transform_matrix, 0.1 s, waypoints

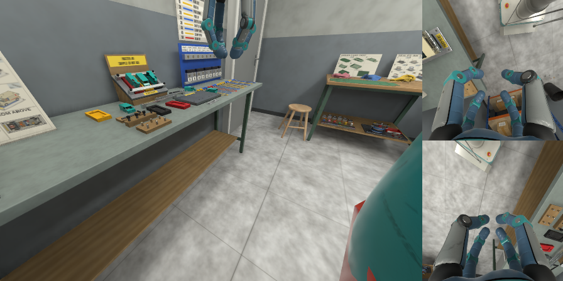R 351 -278 253, 1 0 -100, 97 -24 1, 20, tips 0 -17 123, 17 0 123, 0 17 123, -16 0 123. L 354 277 240, 0 0 -100, -78 -62 -1, 44, tips 0 29 123, 29 0 123, 0 -28 123, -29 0 123. Base. Head -41 32. Camera 143 -59 250, 65 -55 -53, -65 -76 0
right matrix: 0.240 0.971 0.006 0.351 0.971 -0.240 0.003 -0.278 0.004 0.005 -1.000 0.253; gripper: 0.020; thumb: 0.000 -0.017 0.123; index: 0.017 0.000 0.123; middle: 0.000 0.017 0.123; ring: -0.016 0.000 0.123
left matrix: 0.624 -0.781 0.004 0.354 -0.781 -0.624 0.004 0.277 -0.001 -0.006 -1.000 0.240; gripper: 0.044; thumb: 0.000 0.029 0.123; index: 0.029 0.000 0.123; middle: 0.000 -0.028 0.123; ring: -0.029 0.000 0.123
base: 0.000 0.000 0.000
head: -0.707 0.557

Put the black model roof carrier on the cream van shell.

right matrix: 0.242 0.970 0.004 0.353 0.970 -0.242 0.003 -0.277 0.004 0.004 -1.000 0.253; gripper: 0.019; index: 0.016 0.000 0.123; middle: 0.000 0.016 0.123
left matrix: 0.623 -0.782 -0.001 0.354 -0.782 -0.623 0.001 0.278 -0.001 0.000 -1.000 0.240; gripper: 0.045; middle: 0.000 -0.029 0.124
base: -0.008 0.001 -0.029
